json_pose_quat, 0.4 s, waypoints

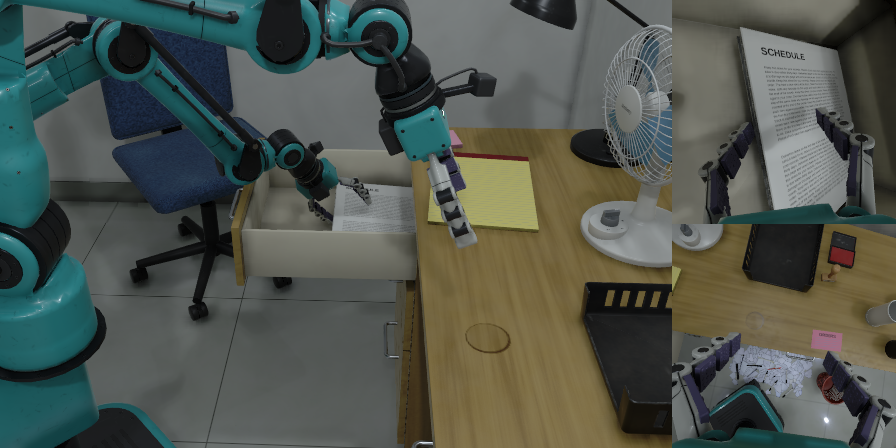R 438 -586 1043, 30 -30 -91, -71 -70 0, 114. L 793 -3 636, 62 -8 -78, 60 -60 53, 91. Camera -178 -1036 1519, 56 62 -55, 74 -67 -1
{"right": {"position": [0.438, -0.586, 1.043], "rotation": [0.083, 0.901, -0.375, 0.200], "gripper": 0.114}, "left": {"position": [0.793, -0.003, 0.636], "rotation": [0.182, 0.850, 0.411, 0.274], "gripper": 0.091}}

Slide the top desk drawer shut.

{"left": {"position": [0.785, 0.004, 0.637], "rotation": [0.162, 0.857, 0.410, 0.266], "gripper": 0.090}}
